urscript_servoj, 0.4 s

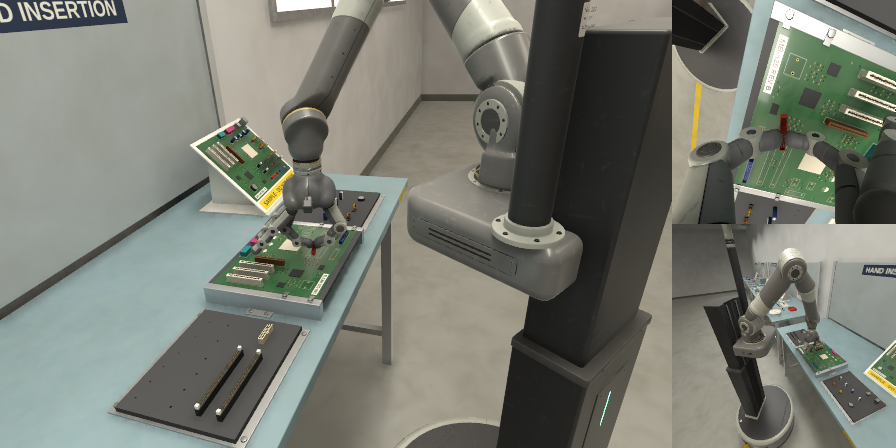R joints 13 38 45 131 -64 37 15, 411 188 88, 0 1 -100, 63 77 1, 2, tips 0 -14 158, 30 124 157, 0 11 160, -30 125 157. Torso joints 860. Base. Camera -322 658 575, 72 -53 -45, -61 -79 -6
servoj([0.2287, 0.6652, 0.7937, 2.2809, -1.1164, 0.6477, 0.2624])
rq_move(252)
set_thumb([0.000, -0.014, 0.158])
set_index([0.030, 0.124, 0.157])
set_middle([0.000, 0.011, 0.160])
set_ring([-0.030, 0.125, 0.157])
set_torso([0.860])
set_base([0.000, 0.000, 0.0000])

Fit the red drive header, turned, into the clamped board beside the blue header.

servoj([0.2631, 0.6525, 0.6672, 2.3266, -1.1136, 0.5373, 0.4843])
rq_move(255)
set_thumb([0.000, -0.008, 0.155])
set_middle([0.000, 0.003, 0.156])
set_ring([-0.030, 0.124, 0.157])
set_base([0.000, 0.000, -0.0004])
